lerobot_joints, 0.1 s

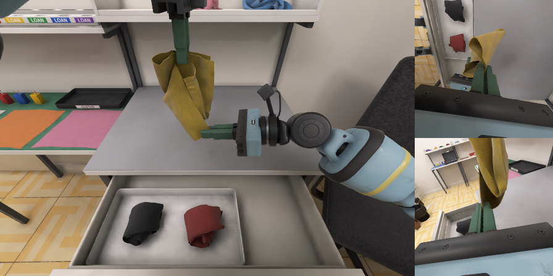R joints 96 39 -59 107 105 -34 -34, 552 1 262, 19 96 -20, 98 -20 0, 2. L joints 155 2 -91 44 111 -111 126, 600 48 418, -1 0 -100, 99 -17 -1, 4. Torso joints 256. Base. Head 0 42. Camera 242 0 522, 74 0 -67, 0 -100 0
{"right_j1.pos": 95.7, "right_j2.pos": 38.5, "right_j3.pos": -58.6, "right_j4.pos": 107.3, "right_j5.pos": 105.3, "right_j6.pos": -34.3, "right_j7.pos": -34.2, "right_grip.pos": 2, "left_j1.pos": 154.6, "left_j2.pos": 1.7, "left_j3.pos": -90.7, "left_j4.pos": 44.1, "left_j5.pos": 110.5, "left_j6.pos": -110.6, "left_j7.pos": 126.0, "left_grip.pos": 3, "t1.pos": 256.5, "forward.pos": 0.0, "left.pos": 0.0, "turn_left.pos": 0.0, "pan.pos": 0.1, "tilt.pos": 42.0}

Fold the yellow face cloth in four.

{"right_j1.pos": 95.7, "right_j2.pos": 38.6, "right_j3.pos": -58.6, "right_j4.pos": 107.3, "right_j5.pos": 105.3, "right_j6.pos": -34.3, "right_j7.pos": -34.2, "right_grip.pos": 0, "left_j1.pos": 154.8, "left_j2.pos": 1.4, "left_j3.pos": -90.6, "left_j4.pos": 43.2, "left_j5.pos": 110.5, "left_j6.pos": -110.9, "left_j7.pos": 125.6, "left_grip.pos": 6, "t1.pos": 256.5, "forward.pos": 0.0, "left.pos": 0.0, "turn_left.pos": 0.0, "pan.pos": 0.1, "tilt.pos": 41.9}
